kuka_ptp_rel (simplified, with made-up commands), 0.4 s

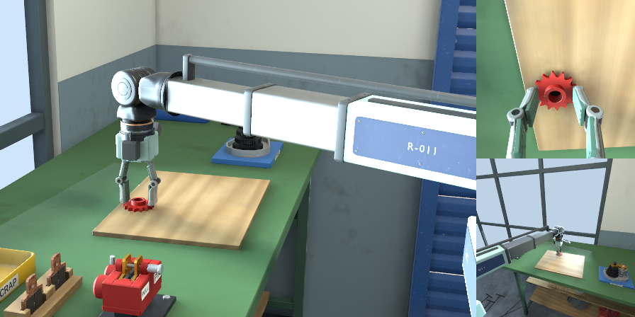R joints 22 91 158 159 0 -91 68, 769 -293 853, 0 -1 -100, -100 0 0, 47. Torso joints 583. Base. Camera 283 982 1350, 21 -93 -29, -97 -22 2

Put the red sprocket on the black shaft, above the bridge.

GRIP(20.4)
